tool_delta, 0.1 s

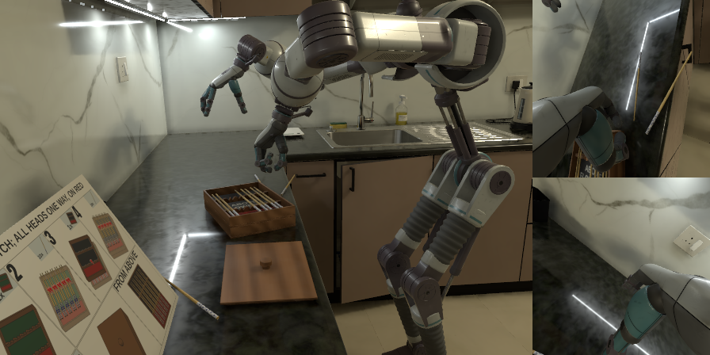R -164 218 1690, 0 100 0, -98 0 -18, 119, tips 21 -14 152, 30 130 154, 6 130 154. L 6 386 1402, 7 92 -40, 80 -29 -52, 3, tips 24 -41 133, 27 -75 135, 9 -54 92. Base. Camera 1284, -1 28 96, 100 4 0

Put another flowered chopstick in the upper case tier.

R500500500500500500500i500500500m500500500 L517502506509511486500t500500500m500500499 B500500500
